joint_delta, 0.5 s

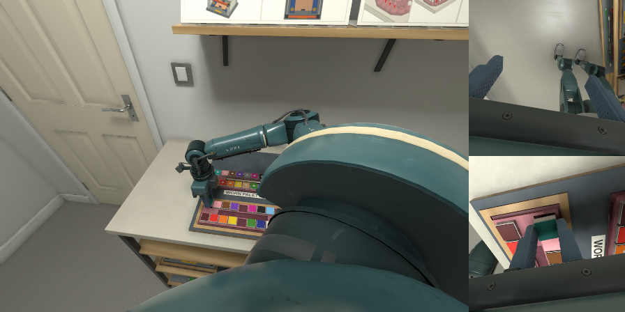R joints 54 61 -78 102 -104 79 10, 389 -304 44, -13 4 -99, 50 -86 -10, 27. L joints -5 120 15 118 121 -83 32, 347 350 357, 0 0 -100, 0 -100 0, 110. Torso joints 495. Base. Head -52 41. Camera 82 -66 590, 47 -59 -66, -78 -62 0

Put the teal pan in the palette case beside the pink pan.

R477526491558413443553473 B500500500
